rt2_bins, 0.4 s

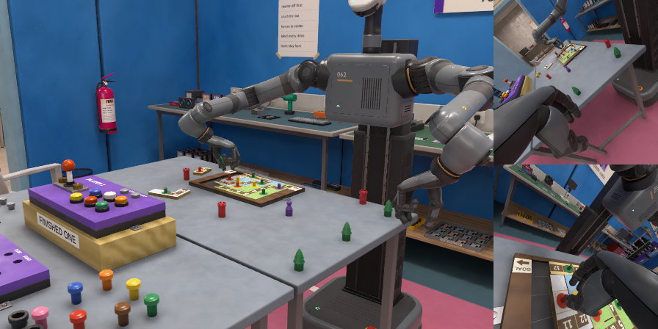R 366 -402 70, -14 9 -99, -74 66 17, 16, tips 17 31 124, 25 63 124, 6 63 125, -13 41 66. L 592 397 120, 0 -1 -100, 17 99 -1, 34, tips 17 -21 123, 26 -72 125, 6 -72 125, -13 -40 66. Base. Camera 1618 741 511, -74 -62 -25, -64 77 0

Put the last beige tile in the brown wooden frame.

0 127 124 133 127 127 123 208 128 126 128 128 129 128 128 130 128 128 128 128 128 128 128 128 128 128 162 128 128 128 128 128 128 128 128 128 128 128 128 128 128 128
